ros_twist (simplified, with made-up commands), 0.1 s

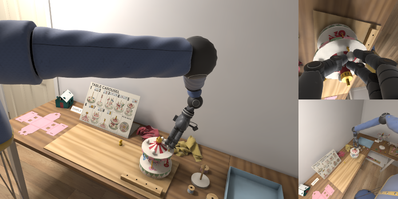R 793 -377 956, -36 17 -92, -87 -42 26, 2, tips 0 -12 176, 15 20 179, -15 5 178. Base. Camera 16 -803 1645, 71 54 -45, 65 -76 10

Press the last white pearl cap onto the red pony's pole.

twist: {linear: {x: -0.001, y: -0.002, z: -0.037}, angular: {x: 0.00, y: 0.00, z: 0.00}}
gripper: {position: 0.000}
thumb: {thumb_x: 0.000, thumb_y: 0.000, thumb_z: 0.000}
index: {index_x: 0.000, index_y: 0.000, index_z: 0.000}
middle: {middle_x: 0.000, middle_y: 0.000, middle_z: 0.000}
cmd_vel: {linear: {x: 0.000, y: 0.000}, angular: {z: 0.00}}
